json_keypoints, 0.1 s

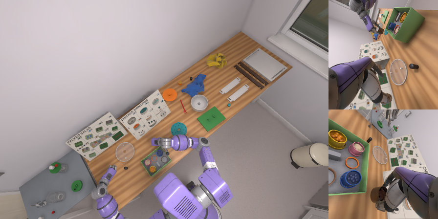R 524 -89 148, 21 -29 -93, 60 79 -11, 25, tips 15 18 124, 15 73 125, 6 44 65, -10 41 57. L 571 333 187, 58 10 -81, -18 98 0, 35, tips 15 -13 124, 15 -81 126, 7 -44 74, -10 -40 66. Base. Camera 202 -55 1471, 36 -17 -92, -61 -79 -9
{"right": {"points": [498.9, -53.4, 259.8, 510.8, -106.6, 150.6, 538.0, -70.8, 145.5], "thumb": [14.8, 18.3, 124.2], "index": [15.3, 73.5, 125.3], "middle": [6.4, 43.9, 64.6], "ring": [-9.9, 41.4, 57.3]}, "left": {"points": [500.7, 320.2, 283.4, 565.8, 359.7, 186.6, 575.6, 305.8, 186.7], "thumb": [15.0, -12.7, 124.4], "index": [15.1, -81.1, 125.5], "middle": [6.7, -43.9, 73.9], "ring": [-9.7, -40.3, 65.9]}, "base": [0.0, 0.0, 0.000]}

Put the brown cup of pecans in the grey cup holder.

{"right": {"points": [455.3, -38.5, 269.8, 473.3, -84.7, 159.5, 490.5, -59.9, 156.1], "thumb": [16.1, 35.7, 120.3], "index": [17.3, 55.4, 121.3], "middle": [6.4, 44.8, 63.1], "ring": [-9.9, 42.3, 56.5]}, "left": {"points": [500.5, 320.0, 283.7, 565.6, 359.7, 187.0, 575.4, 305.5, 187.1], "thumb": [15.1, -12.7, 124.5], "index": [15.4, -81.4, 125.5], "middle": [6.7, -43.9, 74.0], "ring": [-9.7, -40.2, 65.1]}, "base": [-0.1, 0.0, 0.000]}
